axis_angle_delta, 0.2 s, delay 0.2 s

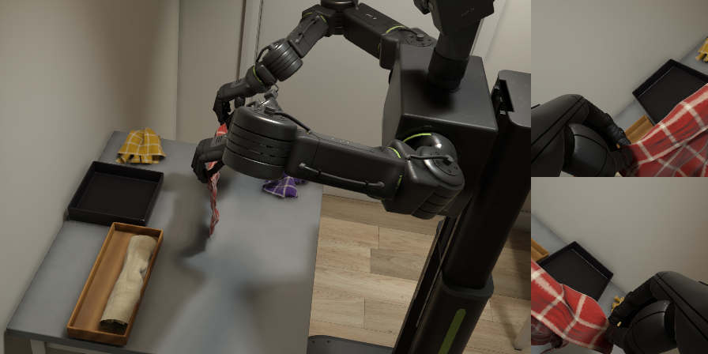R 469 -167 233, 6 3 -100, 100 1 6, 0, tips 14 38 103, 18 48 106, 4 45 104, -10 41 102, -23 43 92. L 467 32 234, 7 -3 -100, -100 0 -7, 0, tips 13 -39 102, 17 -49 105, 3 -46 104, -11 -43 102, -23 -46 92. Base. Camera 286 1093 1111, 5 -78 -63, -98 -15 11

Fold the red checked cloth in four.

right thumb: 0.1 1.4 -0.7; index: -0.1 -1.3 -0.5; middle: 0.0 -0.3 -0.1; ring: 0.0 0.0 0.0; little: 0.0 0.0 0.0
left rotation: -0.95 -0.02 -0.31 0.1; thumb: 0.2 -1.2 -0.6; index: 0.0 1.0 -0.4; middle: 0.0 0.3 -0.1; ring: 0.0 0.0 0.0; little: 0.0 0.0 0.0
